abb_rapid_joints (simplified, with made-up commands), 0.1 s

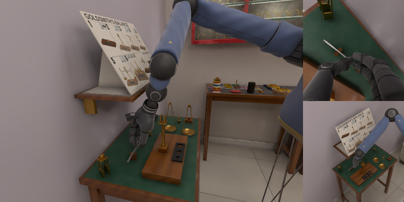R joints 114 8 -125 105 -65 -7 -118, 800 8 62, 39 -16 -90, 45 -82 34, 0, tips 0 -9 176, 15 7 176, -15 9 178. Torso joints 607. Base. Camera 616 604 462, 17 -93 -33, -99 -16 -4
MoveAbsJ [114.5,8.0,-125.2,105.3,-65.1,-7.3,-117.7], v10, fine, tool0;
g_MoveTo 0.0;
Set_thumb [0.0,-9.0,175.6];
Set_index [15.2,6.7,176.3];
Set_middle [-15.2,9.3,178.2];
Set_torso [607.4];
Set_base [0.0,0.0,0.0];

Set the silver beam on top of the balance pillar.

Set_thumb [0.0,-4.6,173.7];
Set_index [15.2,5.8,175.9];
Set_middle [-15.2,2.2,175.1];
Set_base [-0.1,0.1,0.0];
